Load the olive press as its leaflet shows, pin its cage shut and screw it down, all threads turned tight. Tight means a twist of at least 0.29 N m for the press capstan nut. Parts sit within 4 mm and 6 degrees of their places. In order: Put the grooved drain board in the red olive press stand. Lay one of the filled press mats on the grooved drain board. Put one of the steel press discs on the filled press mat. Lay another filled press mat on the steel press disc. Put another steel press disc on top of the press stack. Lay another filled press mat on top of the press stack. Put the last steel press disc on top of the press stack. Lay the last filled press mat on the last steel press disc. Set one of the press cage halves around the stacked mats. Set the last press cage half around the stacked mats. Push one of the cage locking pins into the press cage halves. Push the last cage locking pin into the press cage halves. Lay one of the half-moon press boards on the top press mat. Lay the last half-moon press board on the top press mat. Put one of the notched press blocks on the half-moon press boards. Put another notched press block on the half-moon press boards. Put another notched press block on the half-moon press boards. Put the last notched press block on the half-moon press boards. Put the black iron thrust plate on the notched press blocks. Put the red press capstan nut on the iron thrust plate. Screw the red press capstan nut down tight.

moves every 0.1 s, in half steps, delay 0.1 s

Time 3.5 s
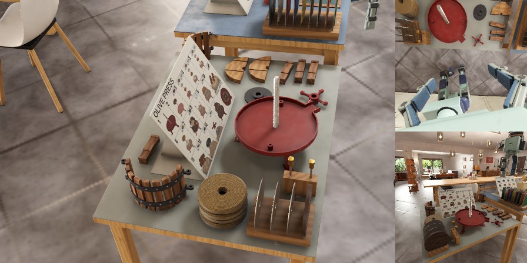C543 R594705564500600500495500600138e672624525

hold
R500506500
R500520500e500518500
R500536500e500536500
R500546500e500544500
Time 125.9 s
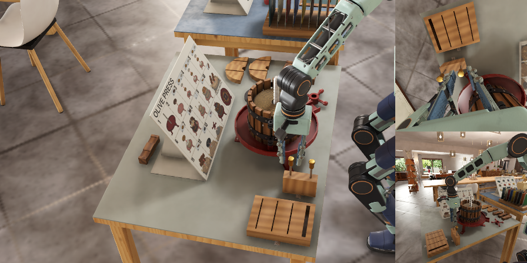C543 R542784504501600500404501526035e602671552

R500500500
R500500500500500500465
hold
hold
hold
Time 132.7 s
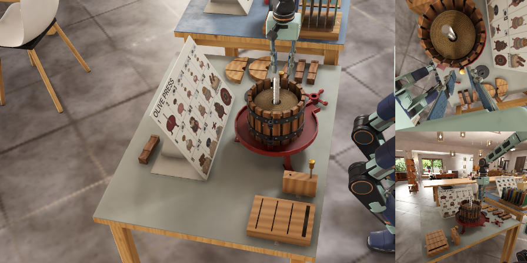C543 R544754576500600500404500526034e623643587

R556466409500500500500
R557478392
R549490388
R538506383
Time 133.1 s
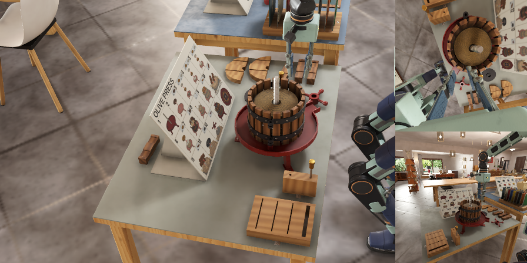C543 R554748559499600500404499526034e630641586

R529518377
R516530376
R507540378e469528434
R498550385
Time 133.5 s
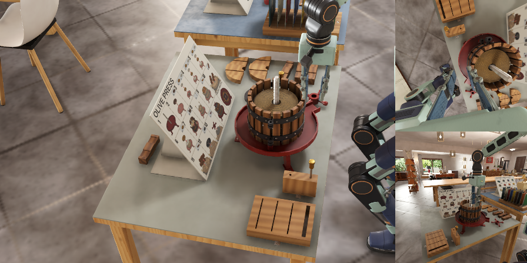C543 R561752530500600501404500526034e625645573

R489558390
R481566399
R477566411
R479556439
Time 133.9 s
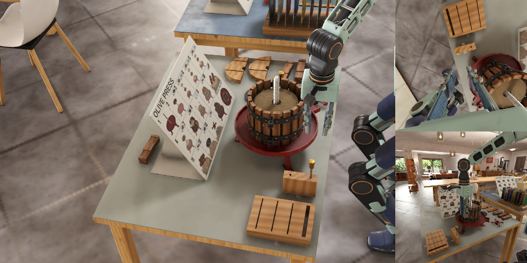C543 R559765507501600501404501526034e616657557

R485540464
R491520487497498502500
R498508497
R498500501
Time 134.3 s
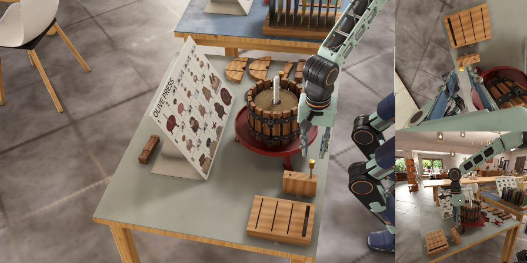C543 R556773500500600500403500526034e613661554

hold
hold
hold
R500524500
